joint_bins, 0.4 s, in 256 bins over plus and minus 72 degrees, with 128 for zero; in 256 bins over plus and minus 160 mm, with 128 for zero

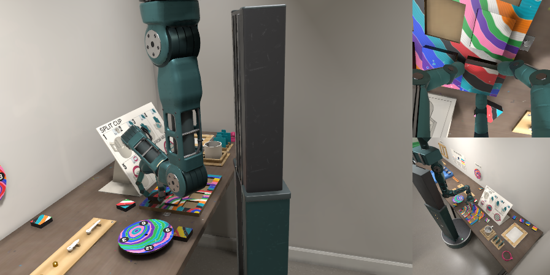R joints 51 -8 117 -39 -95 -114, 196 -249 45, 0 0 -100, 58 81 0, 52, tips 0 -34 152, 30 17 152, -29 17 152. Torso joints 772. Base. Camera 35 797 602, -2 -94 -33, -100 5 -6

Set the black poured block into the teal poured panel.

128 128 124 128 132 131 65 128 126 129 129 128 129 127 129 128 128 128 128 128
